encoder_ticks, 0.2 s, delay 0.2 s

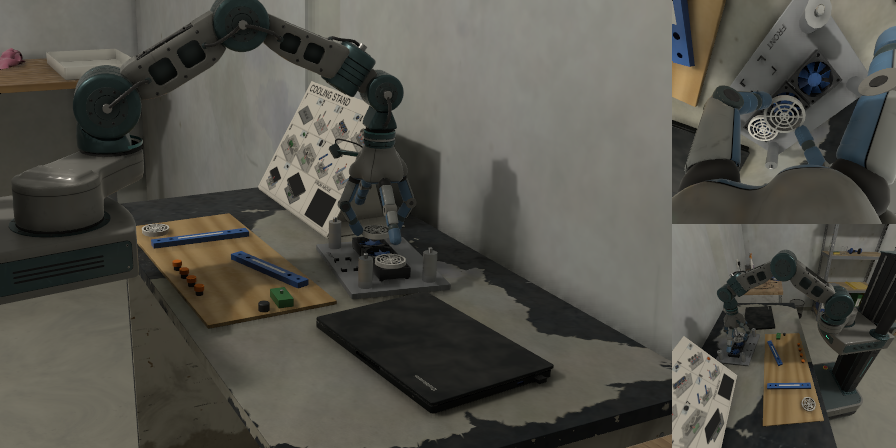R joints -40 59 52 71 0 57 -1, 644 -56 91, -1 0 -100, 94 -33 -1, 53, tips 0 -35 158, 124 0 138, 0 36 158, -124 0 138. Torso joints 578. Base. Camera -310 -1392 641, 51 80 -32, 84 -54 1
1594,2725,2645,2858,2050,2698,2041,53,0,-35,158,124,0,138,0,36,158,-124,0,138,578,0,0,2048

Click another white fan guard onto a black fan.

1608,2710,2669,2844,2049,2681,2030,38,0,-26,155,124,0,138,0,22,153,-124,0,138,578,0,0,2048
